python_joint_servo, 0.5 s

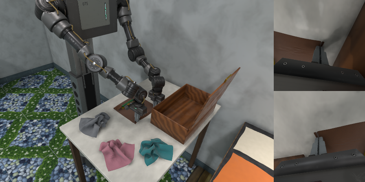R joints 45 -11 -45 21 -42 -57 -14, 543 -35 13, 1 -5 -100, -100 -2 -1, 2. L joints 25 -2 -13 55 -20 -79 -57, 544 155 13, 1 0 -100, 100 1 1, 2. Torso joints 947. Base. Camera 1098 -664 822, -55 61 -57, 72 69 4
right.servo_j([0.793, -0.192, -0.793, 0.373, -0.738, -0.989, -0.240])
right.gripper.move(0.002)
left.servo_j([0.445, -0.035, -0.224, 0.961, -0.350, -1.385, -0.997])
left.gripper.move(0.002)
torso.move(0.947)
base.move(0.000, 0.000, 0.000)

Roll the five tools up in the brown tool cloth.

right.servo_j([0.883, -0.198, -1.067, 0.335, -0.955, -0.785, 0.098])
right.gripper.move(0.005)
left.servo_j([0.420, -0.039, -0.204, 1.040, -0.370, -1.443, -0.990])
left.gripper.move(0.006)
torso.move(0.945)
base.move(0.000, 0.000, 0.001)
